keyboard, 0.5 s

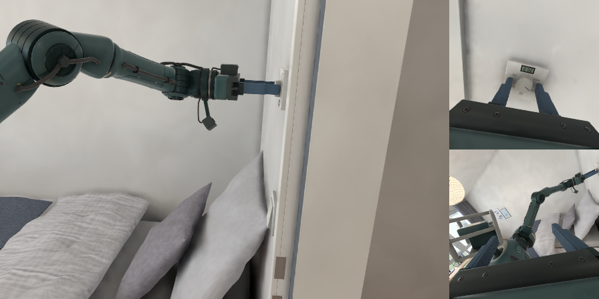R -167 -7 105, -43 7 90, 86 31 39, 110. L 108 100 804, 100 0 -7, 7 1 100, 47. Camera 1507, 1 29 96, 100 -4 0

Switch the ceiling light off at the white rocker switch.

L> a49 f59 w5 i1 j13 x40
